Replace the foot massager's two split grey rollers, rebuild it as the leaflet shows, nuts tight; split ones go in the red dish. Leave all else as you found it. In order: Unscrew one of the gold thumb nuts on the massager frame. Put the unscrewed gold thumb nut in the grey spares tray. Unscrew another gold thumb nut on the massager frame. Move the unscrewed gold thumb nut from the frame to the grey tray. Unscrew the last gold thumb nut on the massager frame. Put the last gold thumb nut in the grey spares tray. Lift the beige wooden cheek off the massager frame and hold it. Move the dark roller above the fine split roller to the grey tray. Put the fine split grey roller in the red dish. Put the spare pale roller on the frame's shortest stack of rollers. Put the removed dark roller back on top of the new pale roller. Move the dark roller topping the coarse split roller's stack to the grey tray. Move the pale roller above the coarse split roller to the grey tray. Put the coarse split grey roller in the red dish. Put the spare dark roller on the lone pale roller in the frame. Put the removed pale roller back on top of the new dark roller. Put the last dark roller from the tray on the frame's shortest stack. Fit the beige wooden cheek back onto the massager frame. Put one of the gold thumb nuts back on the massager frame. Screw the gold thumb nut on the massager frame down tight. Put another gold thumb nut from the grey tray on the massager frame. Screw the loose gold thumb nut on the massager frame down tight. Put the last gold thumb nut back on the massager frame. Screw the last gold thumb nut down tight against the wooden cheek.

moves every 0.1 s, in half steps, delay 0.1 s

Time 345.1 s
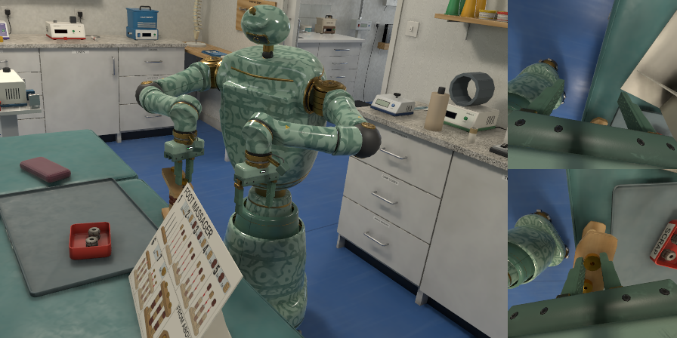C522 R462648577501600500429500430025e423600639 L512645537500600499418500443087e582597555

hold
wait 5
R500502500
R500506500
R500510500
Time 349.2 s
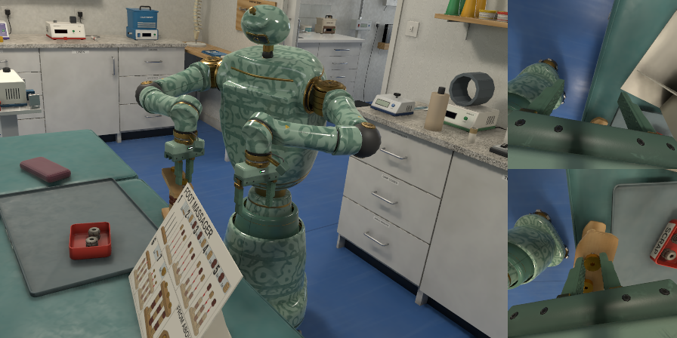C522 R462648578500600500429500430024e423600639 L512645537500600499418500443087e582597555

R504504496
R501504496
hold
R500498503
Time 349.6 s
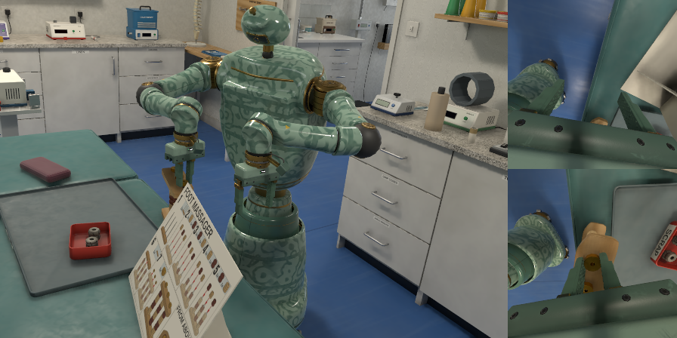C522 R462649577501600500429500430024e424600638 L512645537500600499418500443087e582597555

R500500503
R499502501
R500504500
R501504501
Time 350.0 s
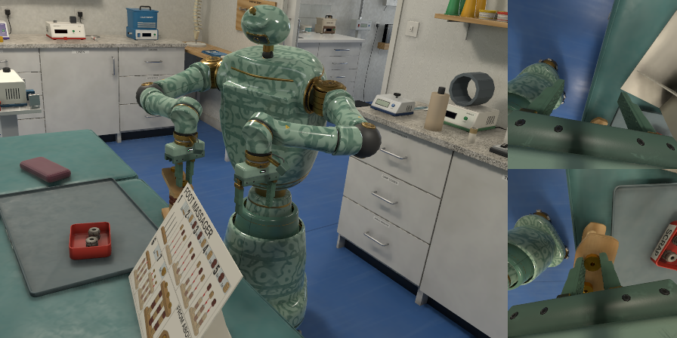C522 R462650577501600500429500430025e423601639 L512645537500600499418500443087e582597555

R501504501
hold
R500506503
hold
R500506503501500501500
hold
R501504501
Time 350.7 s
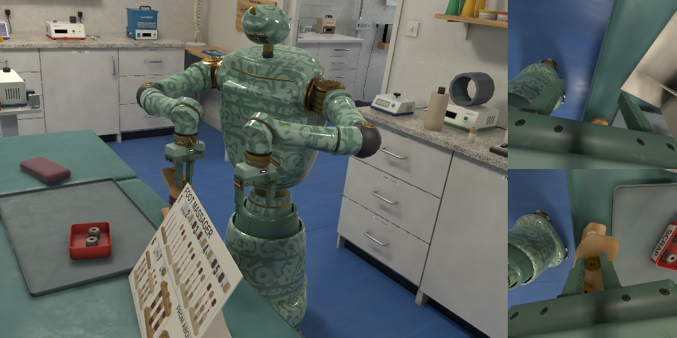C522 R462650577500600500429500430024e424601639 L512645537500600499418500443087e582597555

hold
R500498500500500500500
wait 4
R500500500
R500500500499508501500
R500500500499544501500
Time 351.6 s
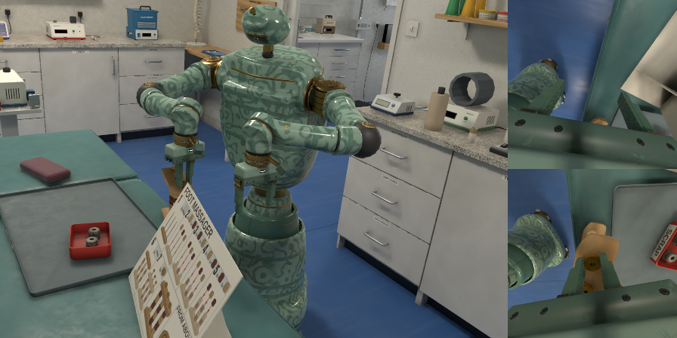C522 R462650577500600500427500431024e424601638 L512645537500600499418500443087e582597555

R499500501499584501500
R499500501499604501500
R499500501499606501500
R499500501499606501500
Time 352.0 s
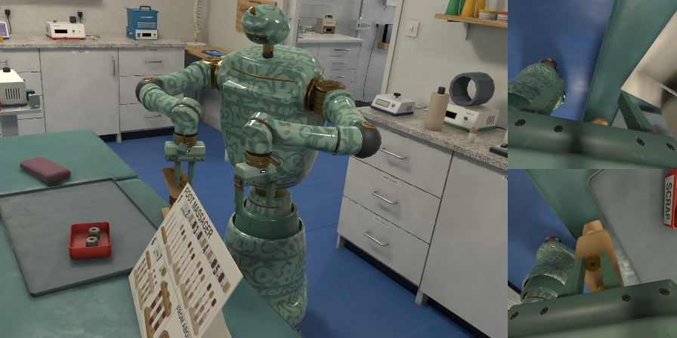C522 R462650577500600500400500495024e423595638 L512645537500600499418500443087e582597555

R499500501499606501500
R499500501499608501500
R499500501499608501500
R499500501499606501500
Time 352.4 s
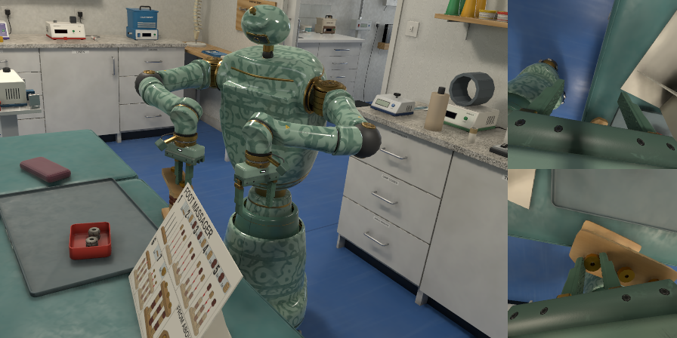C522 R462650577500600500427500569024e423589638 L512645537500600499418500443087e582597555

R499500501499606501500e503464500
R500498503499606501500
R500498503500606500500
R500498503499606499500
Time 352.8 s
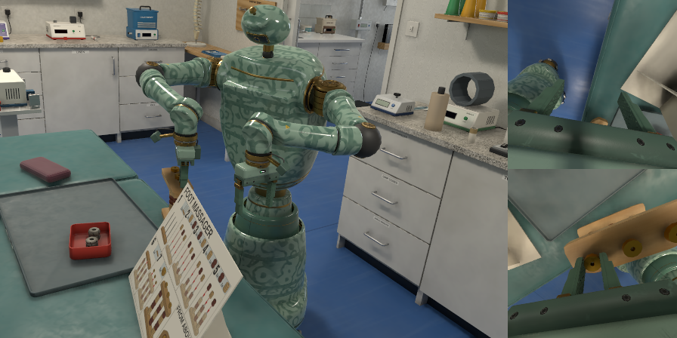C522 R462650577500600500499500600024e424582638 L512645537500600499418500443087e582597555

R500498503497606500500
R501498501499606501500e513466495
R501498501500606500500
R503498503500608500500
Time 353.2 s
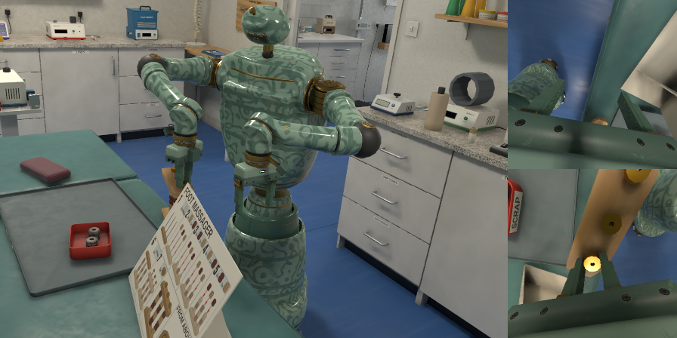C522 R462650578500600500571499570024e425576637 L512645537500600499418500443087e582597555

R503498503499608501500e518460498
R503498500499606501500
R503498500500606500500
R503498500499606499500e513480498
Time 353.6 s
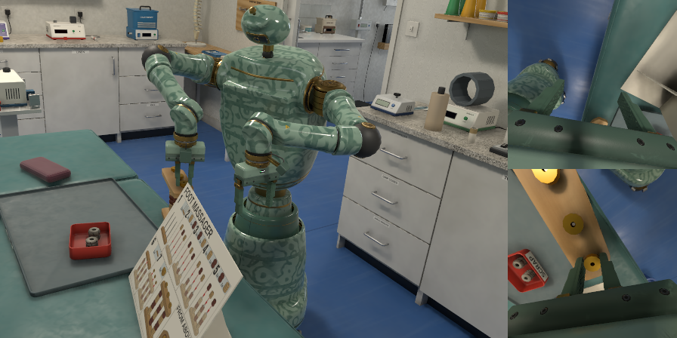C522 R462650578500600501600500497024e429569637 L512645537500600499418500443087e582597555

R503498500497606500500e506488500
R503498500499606501500e503496500
R503498500500606500500e500502500
R501498499499606499500e500500500
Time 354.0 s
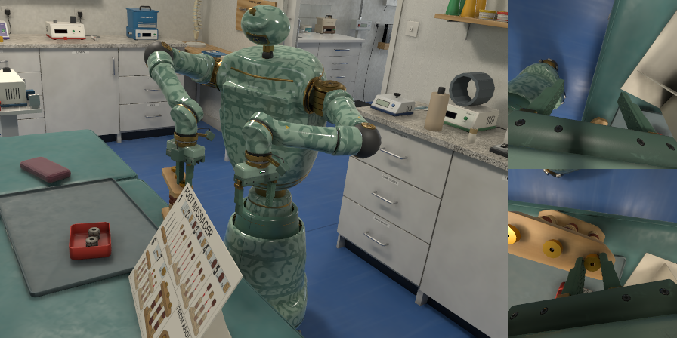C522 R462651578500600501567500426024e430567636 L512645536500600499418500443087e582597555

R501498499497600500500e500498500
R501498499499564501500
hold
hold
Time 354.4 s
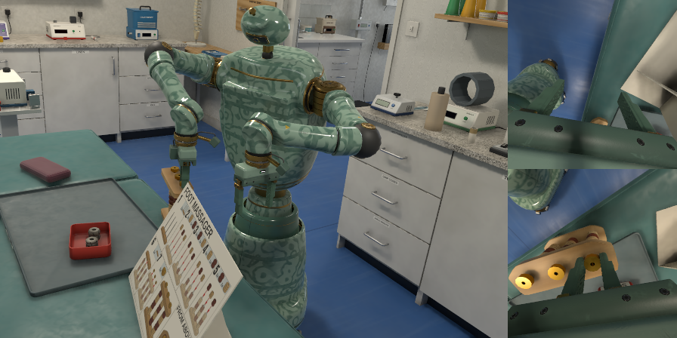C522 R462651577500600500525500403024e431567636 L512645537500600499418500443087e582597554

hold
R501498501499500499511
hold
R500498500500492500500
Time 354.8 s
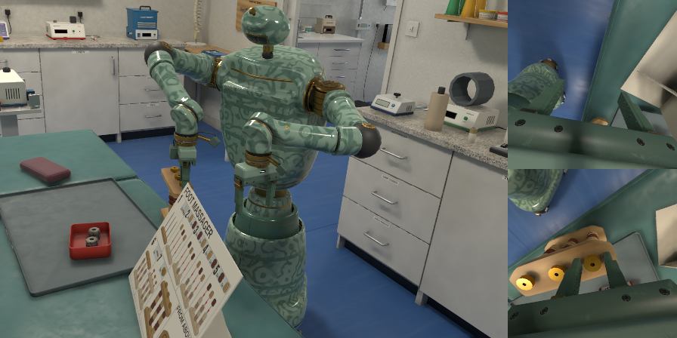C522 R462651577501600500525500403035e431567636 L512645537500600499418500443087e582597554

R500498500500454500500
R500500500500414500500
R499500501501396501500
R499500501501394501500
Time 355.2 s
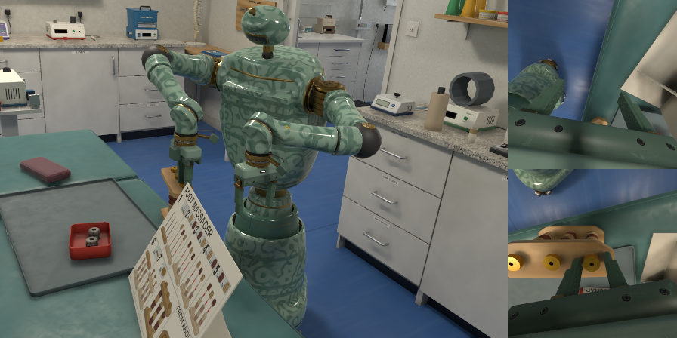C522 R462650577500600500571500430035e428572637 L512645537500600499418500443087e582597554

R500500503500394500500
R500500503500394500500
R499500501500394500500
R500500500501394501500
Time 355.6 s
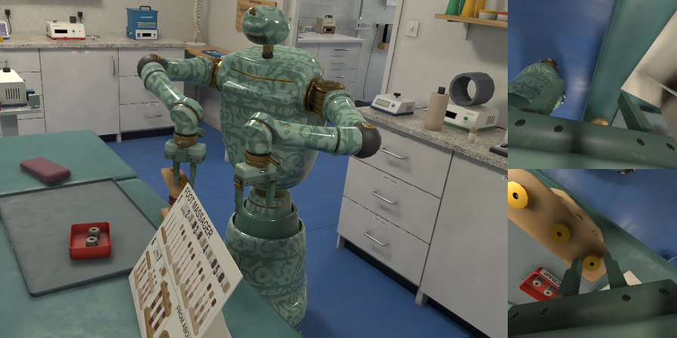C522 R462650577501600500600499502035e424580638 L512645537500600499418500443087e582597554

R500500500501394501500
R500500500500392500500
R500500503501394499500
R500500503501394501500
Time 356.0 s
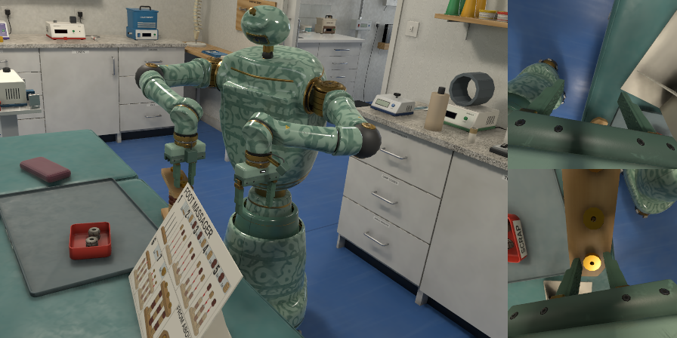C522 R462650577501600500568499573035e423587638 L512645537500600499418500443087e582597554

R501498501501394501500
R500498500500394500500
R500500500500392500500
R501500501500394500500
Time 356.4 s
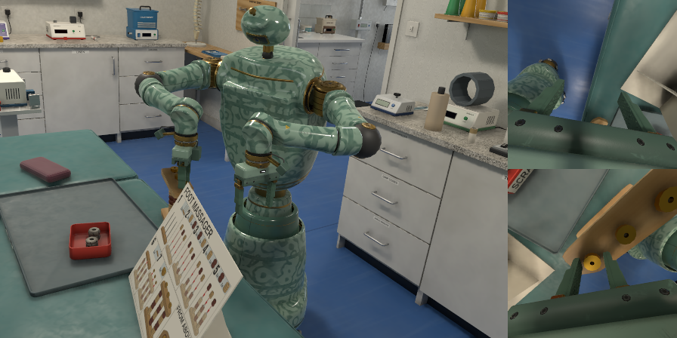C522 R462650577500600500494500600035e423593638 L512645537500600499418500443087e582597554

R501500501500394500500
R499500501501392501500
R499500501501394501500
R501500501501394499500
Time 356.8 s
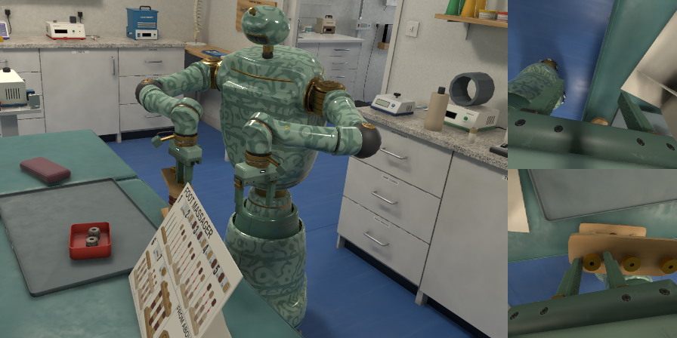C522 R462650577500600500424500565035e423600638 L512645537500600499418500443087e582597554

R501498501501394499500
R500498500500392500500
R501500501500394500500
R501500501500394500500
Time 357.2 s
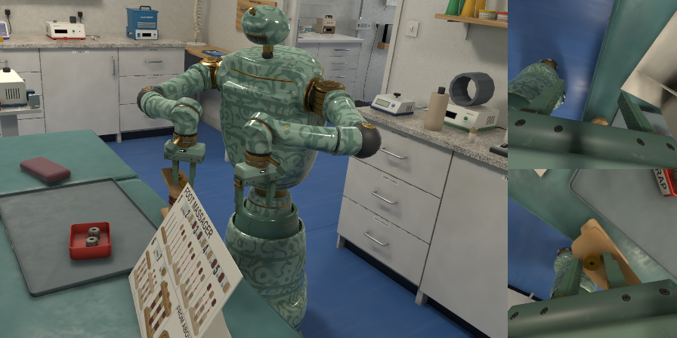C522 R462650577500600500401500490035e425606639 L512645537500600499418500443087e582597554

R499500501500394500500
R499500501500400500500
R501500501500438500500
R501498501500478500500
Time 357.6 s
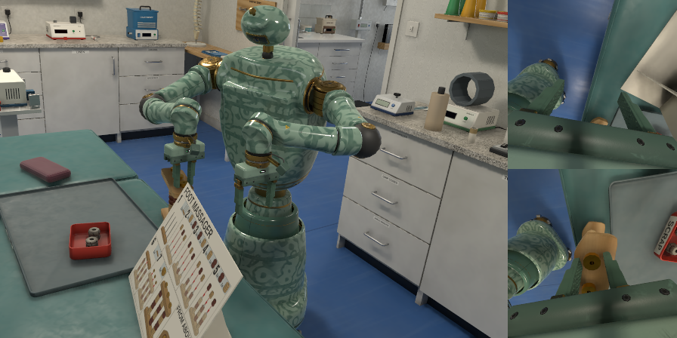C522 R462650577500600499428500431035e426610639 L512645537500600499418500443087e582597554

hold
R500498500500500500486
hold
R501500501
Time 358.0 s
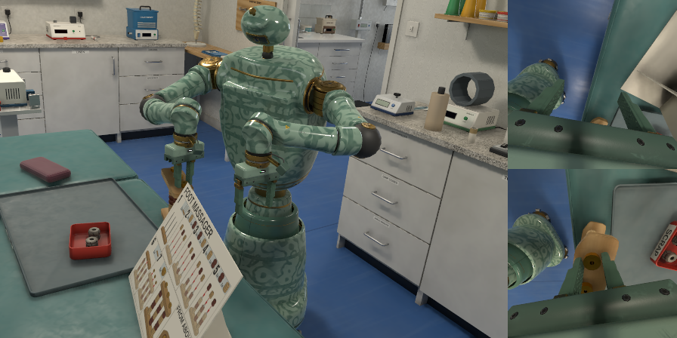C522 R462650577500600500429500429026e426610639 L512645537500600499418500443087e582597554

hold
R501500501500508500500
R501500501500546500494
R501500501500586500500
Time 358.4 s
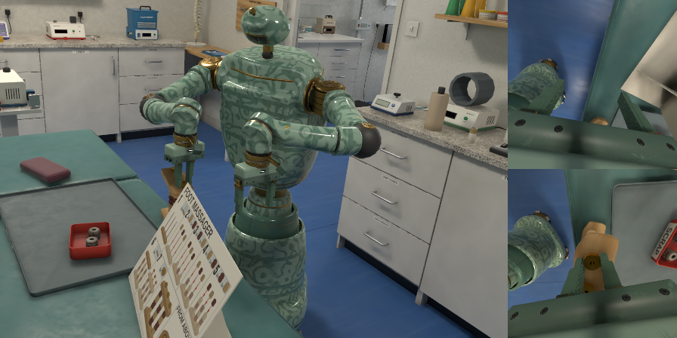C522 R462650577500600500420500440026e426609639 L512645537500600499418500443087e582597554

R500500500500604500500
R500500500499606501500
R500500500499608501500
R500498500499606501500
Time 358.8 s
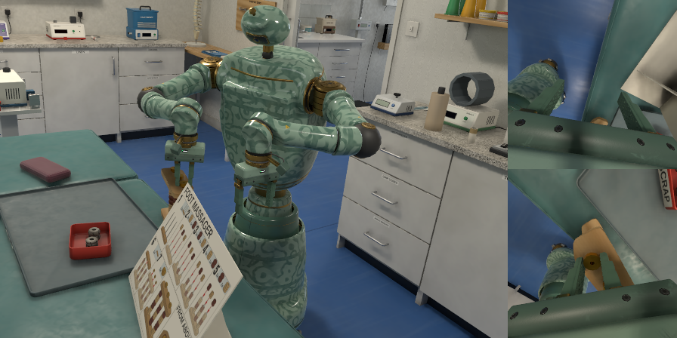C522 R462650577500600500401500515026e424603639 L512645537500600499418500443087e582597554

R499498501499606501500
R497498500499606501500
R497498500499608501500
R497498500499608501500
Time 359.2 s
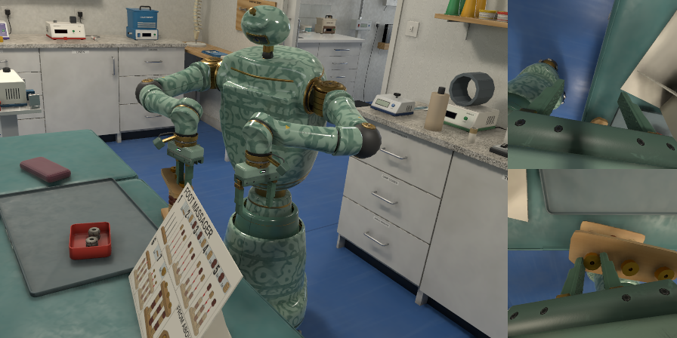C522 R462650577500600500442500582026e423596638 L513645537500600499418500443087e582597554

R499498501499606501500
R500498503500606500500
R500498503500606500500
R500498503499606501500
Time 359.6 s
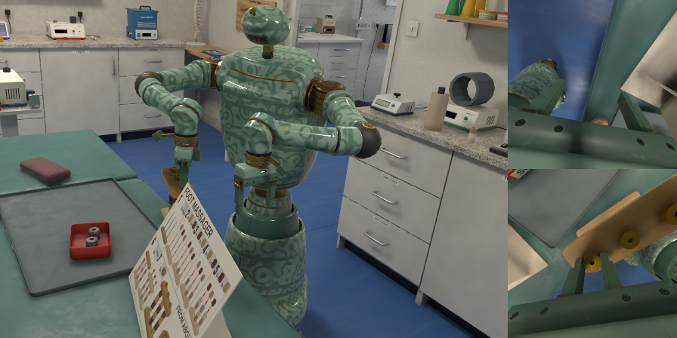C522 R462650577500600501519499598026e423590638 L512645536500600499418500443087e582597554

R500498503499608501500
R500498503499608501500
R500498503500606500500
R500498503500606500500
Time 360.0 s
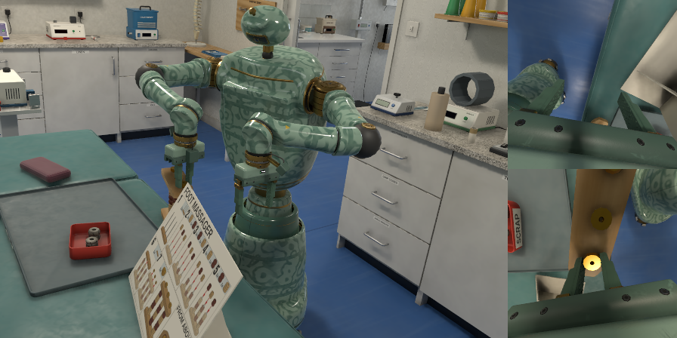C522 R462651577500600500584500554026e423584638 L512645536500600499418500443087e582597554

R500498503499606501500
R502498504499606501500
R502496504499608501500
R502496504500608500500
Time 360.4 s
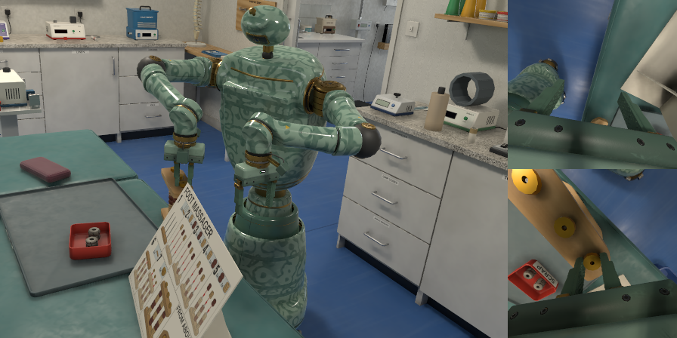C522 R462651577500600500597500477026e425577637 L512645537500600499418500443087e582597554

R503496503499606499500
R501496501499606501500
R501496501500606500500
R501496501499598499500
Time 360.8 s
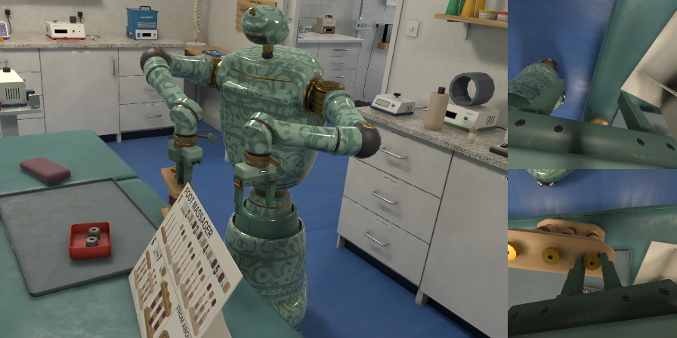C522 R462651577500600500551500414026e428571637 L512645537500600499418500443087e582597554

R501496501499562501500e514476499
R501496501499522501500
R501496501500504500500
hold
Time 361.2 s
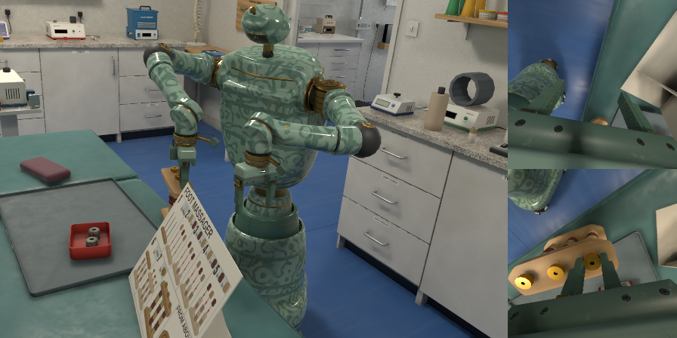C522 R462651577500600500525500403026e430568636 L512645537500600499418500443087e582597555

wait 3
R501494501
hold
hold
R500494500500500500510
hold
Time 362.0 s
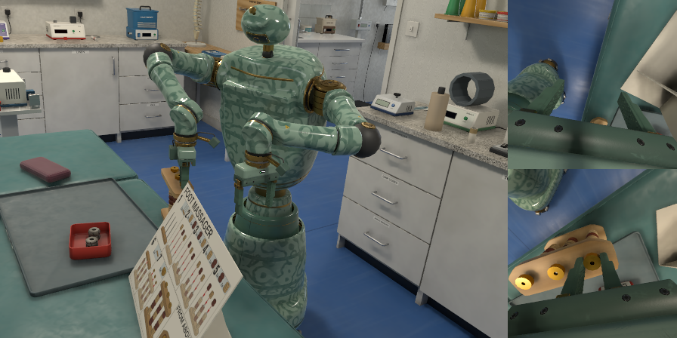C522 R462651577500600500525500403026e430568636 L512645537501600499418500443087e582597555

hold
hold
R500500503500476500500
R500498503500432500500
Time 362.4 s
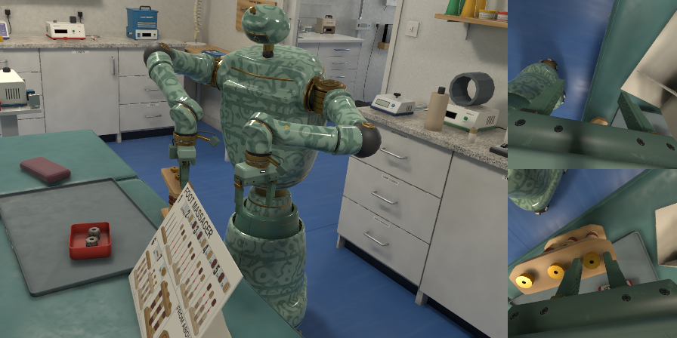C522 R462650577500600500527500404036e430568637 L512645537500600499418500443087e582597555

R500498503500404500500
R500500503500396500500
R501500501501394501500e489528501
R500500500501392501500
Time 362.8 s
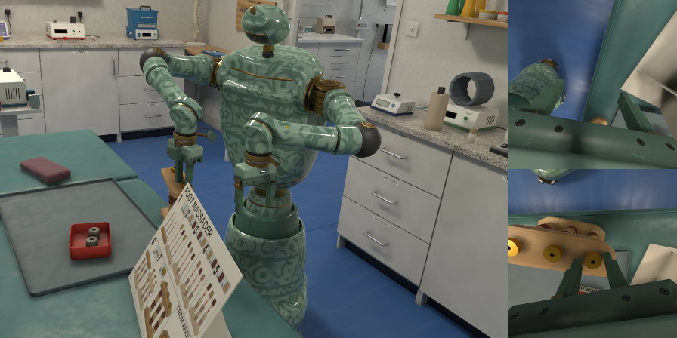C522 R462650577500600500583500444036e426575637 L512645537500600499418500443087e582597555

R500500500501392501500
R499500501501394499500
R500500503501394499500
R500500503500394500500
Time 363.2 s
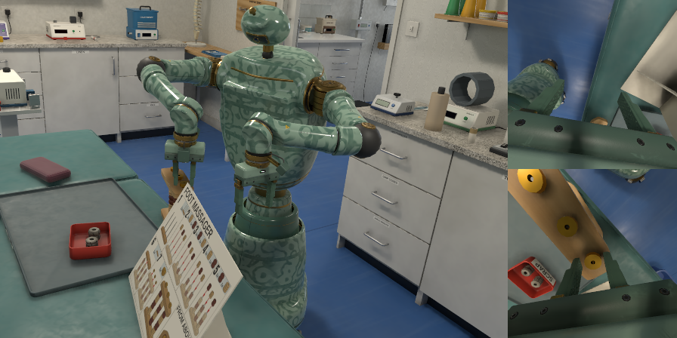C522 R462650577501600500598499522036e423582638 L512645537500600499418500443087e582597555

R501500501501394501500
R500500500501394501500
R500500500500392500500
R500500503500392500500
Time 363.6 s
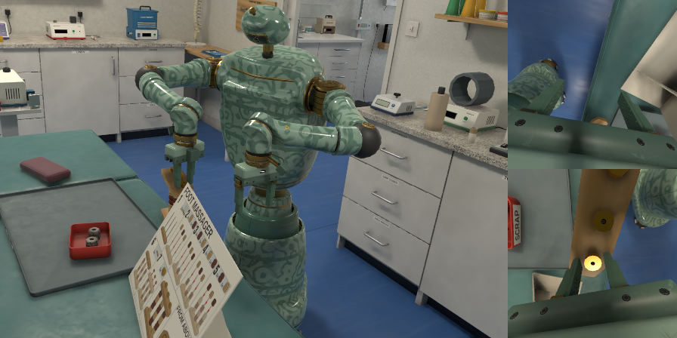C522 R462650577500600501552499586036e423589638 L512645537500600499418500443087e582597555

R501498501500394500500
R501498501501394501500
R500500500501394501500
R501500501500394500500
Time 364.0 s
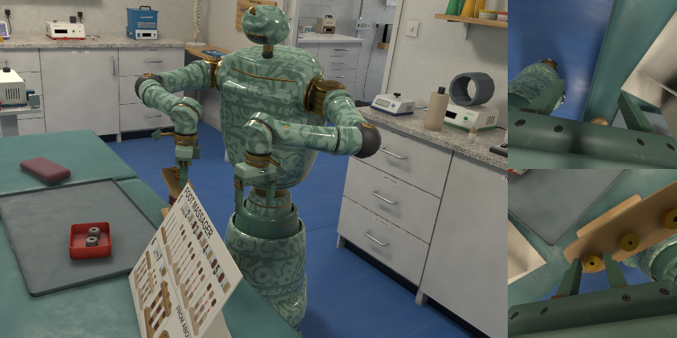C522 R462650577500600500474500597036e423596638 L512645537500600499418500443087e582597555

R501500501501394499500
R500498500500394500500
R500498500500392500500
R501500501500394500500
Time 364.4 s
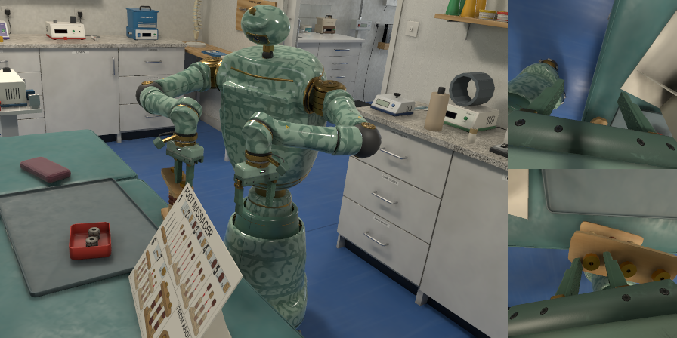C522 R462650577500600500412500548036e424602639 L512645537500600499418500443087e582597555

R501500501500394500500
R501500501500394500500
R500500503501394501500
R500500503503394500500
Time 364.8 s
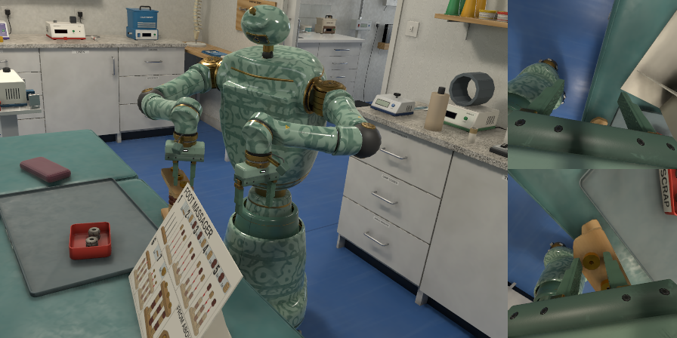C522 R462650577500600499404500470036e425608639 L512645537500600499418500443087e582597555

R500498500501416499500
R501500501500460500500
R501500501
hold
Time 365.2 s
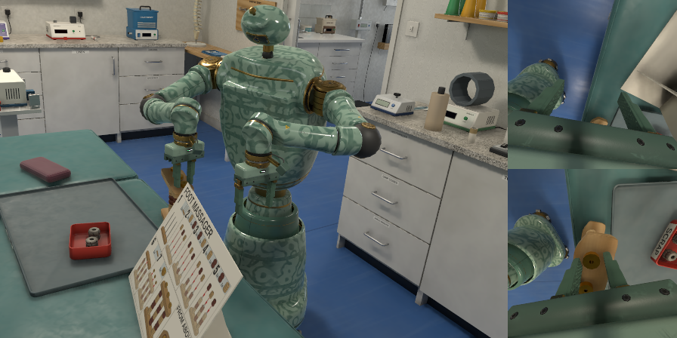C522 R462650577500600500429500429036e426610639 L512645537500600499418500443087e582597555

R500498500500502500485
hold
R501498501500500500500
hold
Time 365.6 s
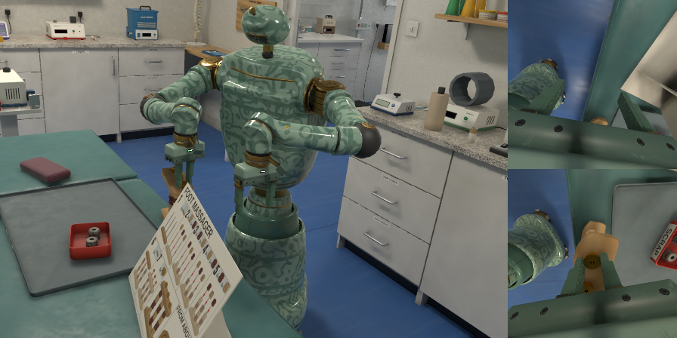C522 R462650577500600500429500430026e427610639 L512645537500600499418500443087e582597555

R499498501500524500500
R499498501500566500494
R499498501499596501500
R499498501499608501500
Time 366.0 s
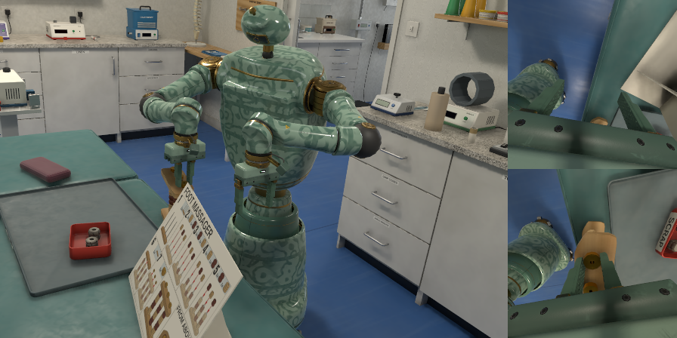C522 R462650577500600500410500455026e425607639 L512645537500600499418500443087e582597555

R497498500499608501500
R497498500499608501500
R497498500499608501500
R499498501499608501500
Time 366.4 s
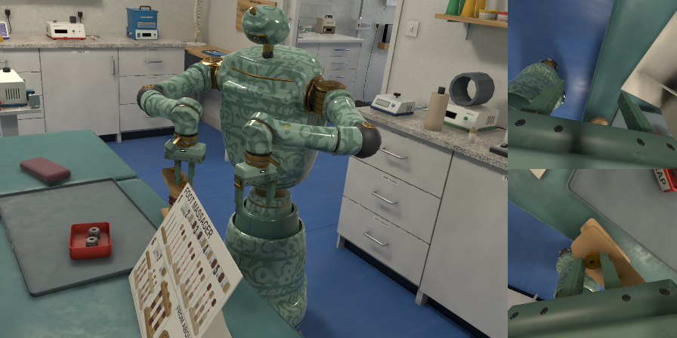C522 R462650577500600500406500534026e423600639 L512645537500600499418500443087e582597555

R499498501499608501500
R499498501499606501500
R499498501499606501500
R497498503499608501500
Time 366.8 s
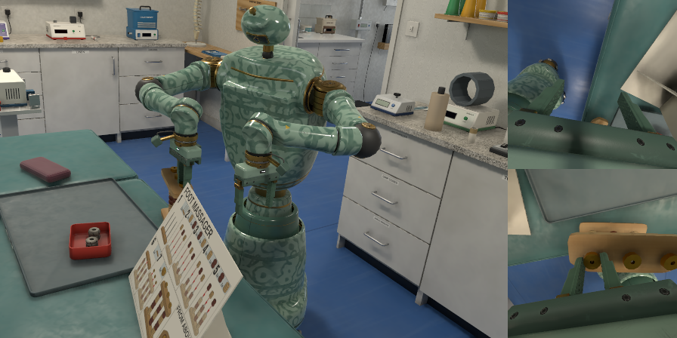C522 R462650577500600500459500591026e423594638 L512645537500600499418500443087e582597555

R499498504500608500500
R499498504500606500500
R500498503500606500500
R500498503500606500500
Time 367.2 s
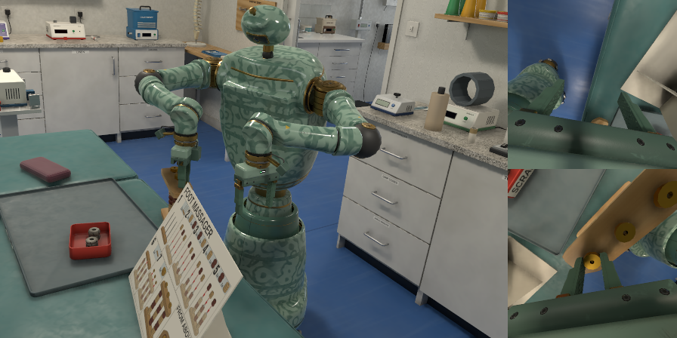C522 R462650577500600500538500593026e423588638 L512645536500600499418500443087e582597555

R500498503500608500500
R500498506500608500500
R500498506500606500500
R499498504500608500500
